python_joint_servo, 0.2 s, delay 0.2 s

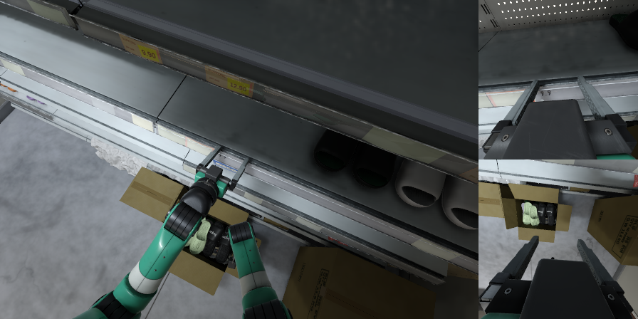R joints -40 30 24 0 -55 40, 276 28 983, 0 0 -100, 0 -100 0, 80. L joints -12 -3 112 -12 -48 13, 462 142 1260, 89 -3 -46, -3 -100 1, 80. Torso joints 637. Base. Camera 252 23 1848, 33 15 -93, 41 -91 0
right.servo_j([-0.691, 0.531, 0.426, 0.000, -0.957, 0.691])
right.gripper.move(0.080)
left.servo_j([-0.205, -0.053, 1.954, -0.205, -0.830, 0.231])
left.gripper.move(0.080)
torso.move(0.637)
base.move(0.000, 0.000, 0.000)

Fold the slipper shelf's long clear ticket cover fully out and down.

right.servo_j([-0.692, 0.520, 0.453, 0.000, -0.973, 0.692])
left.servo_j([-0.216, -0.092, 2.023, -0.204, -0.897, 0.225])
torso.move(0.636)
